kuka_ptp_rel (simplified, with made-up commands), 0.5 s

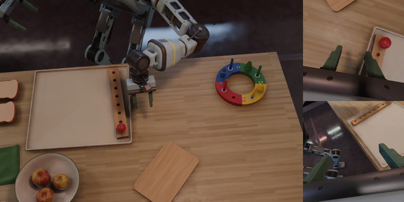R joints 86 48 -24 114 -62 89 -37, 440 -169 243, -11 82 -56, 99 15 2, 110. L joints 104 65 -57 100 -116 97 62, 571 453 134, 31 21 -93, 56 -83 -1, 51. Torso joints 306. Base. Camera 1291 867 1464, -48 -25 -84, -43 90 -2

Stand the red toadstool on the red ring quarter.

R: PTP_REL {A1 0.08, A2 -0.01, A3 -0.01, A4 0.08, A5 0.00, A6 -0.02, A7 0.12}
L: PTP_REL {A1 3.01, A2 -14.93, A3 -2.96, A4 -17.46, A5 -3.84, A6 -5.37, A7 -13.57}
